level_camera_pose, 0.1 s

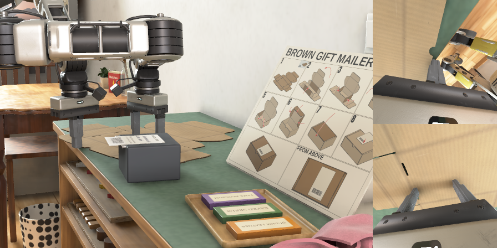R -97 325 1408, 0 100 0, -68 0 73, 85. L -269 327 1357, 2 100 2, -73 3 -68, 0. Base. Camera 340, 0 20 98, 100 -1 0
R476581602500600500432500573085 L433582589502600502427503432000 B500500500

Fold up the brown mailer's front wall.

R476584602500600500432500573085 L434580590510599510427514433000
